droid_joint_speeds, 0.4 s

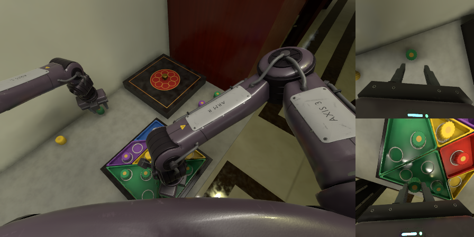R joints 85 3 -114 118 -71 -15 129, 246 15 890, 0 0 -100, 96 -27 0, 35. L joints 78 45 -101 66 -59 -10 135, 604 362 866, 21 9 -97, 42 -91 0, 50. Torso joints 800. Base. Camera 127 1 1498, 54 -2 -84, -3 -100 0

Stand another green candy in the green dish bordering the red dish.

[-0.10, -0.24, -0.05, -0.09, 0.02, -0.08, 0.10, 0.70, -0.02, -0.14, 0.03, -0.36, -0.01, 0.03, 0.13, 0.55, 0.001, 0.000, 0.000, 0.000]
